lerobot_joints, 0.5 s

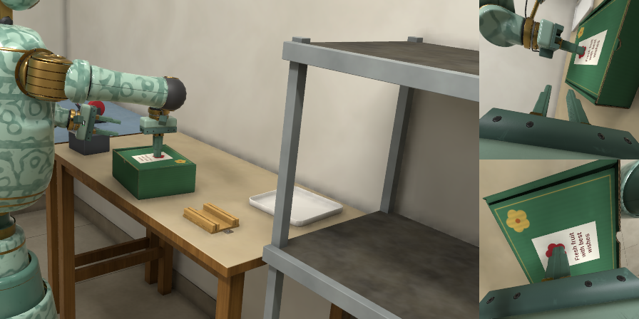R joints 88 20 -95 82 -127 97 -41, 516 -81 907, 0 0 -100, -96 28 0, 0. L joints 69 39 -109 132 -7 -87 35, 441 50 973, 88 -42 -20, -20 4 -98, 30. Torso joints 335. Base. Camera -592 -1501 1472, 69 65 -30, 70 -71 8
{"right_j1.pos": 88.1, "right_j2.pos": 20.1, "right_j3.pos": -95.1, "right_j4.pos": 82.2, "right_j5.pos": -126.6, "right_j6.pos": 97.2, "right_j7.pos": -40.6, "right_grip.pos": 0, "left_j1.pos": 68.5, "left_j2.pos": 39.2, "left_j3.pos": -108.5, "left_j4.pos": 132.2, "left_j5.pos": -6.8, "left_j6.pos": -87.2, "left_j7.pos": 35.1, "left_grip.pos": 27, "t1.pos": 335.0, "forward.pos": 0.0, "left.pos": 0.0, "turn_left.pos": 0.0}

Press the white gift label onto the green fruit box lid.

{"right_j1.pos": 88.0, "right_j2.pos": 21.3, "right_j3.pos": -95.3, "right_j4.pos": 88.2, "right_j5.pos": -127.6, "right_j6.pos": 97.9, "right_j7.pos": -36.0, "right_grip.pos": 0, "left_j1.pos": 69.1, "left_j2.pos": 40.6, "left_j3.pos": -108.4, "left_j4.pos": 132.9, "left_j5.pos": -7.0, "left_j6.pos": -86.4, "left_j7.pos": 34.9, "left_grip.pos": 27, "t1.pos": 334.8, "forward.pos": 0.1, "left.pos": 0.0, "turn_left.pos": 0.0}
